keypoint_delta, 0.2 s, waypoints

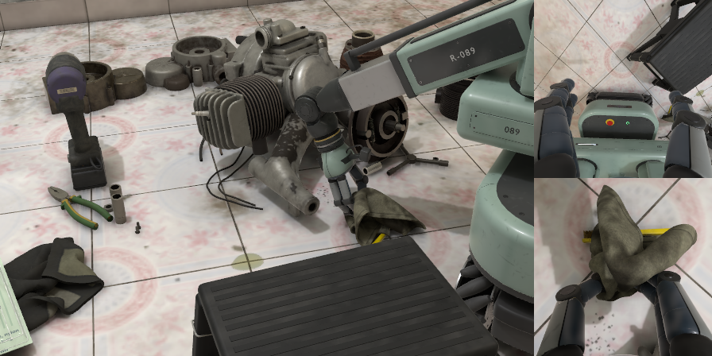R 173 859 1199, 40 88 -25, -53 0 -85, 7, tips 0 -16 143, 12 7 144, -12 8 145. L 338 370 526, 0 100 0, -85 0 53, 126, tips 0 75 145, 12 -74 147, -12 -74 147. Camera 895, -2 54 84, 100 3 0

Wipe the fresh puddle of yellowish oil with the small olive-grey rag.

R502469499498500494505500506t500522489i500484492m500481491 L500500500
